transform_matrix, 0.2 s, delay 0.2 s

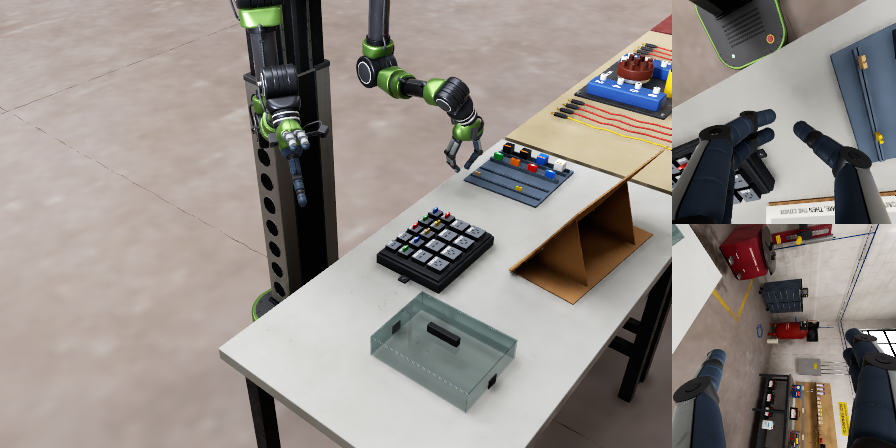R 503 -469 1259, 85 -49 -17, 15 -8 99, 126, tips 0 -75 146, 12 74 147, -12 74 147. L 400 212 937, -4 -10 -99, 42 90 -11, 19, tips 0 19 145, 12 -17 147, -12 -17 147. Base. Camera 1425 -1189 1966, -61 54 -58, 68 73 -4
right matrix: 0.500 0.149 0.853 0.503 0.866 -0.084 -0.493 -0.469 -0.002 0.985 -0.170 1.259; gripper: 0.126; thumb: 0.000 -0.075 0.146; index: 0.012 0.074 0.147; middle: -0.012 0.074 0.147
left matrix: -0.905 0.423 -0.037 0.400 0.425 0.899 -0.104 0.212 -0.011 -0.110 -0.994 0.937; gripper: 0.019; thumb: 0.000 0.019 0.145; index: 0.012 -0.017 0.147; middle: -0.012 -0.017 0.147
base: 0.000 0.000 0.000

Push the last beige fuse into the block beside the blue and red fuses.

right matrix: 0.500 0.150 0.853 0.503 0.866 -0.084 -0.493 -0.469 -0.003 0.985 -0.172 1.258
left matrix: -0.996 0.091 -0.009 0.381 0.091 0.991 -0.101 0.300 0.000 -0.101 -0.995 0.931; gripper: 0.020; thumb: 0.000 0.019 0.146; index: 0.012 -0.018 0.147; middle: -0.012 -0.018 0.147
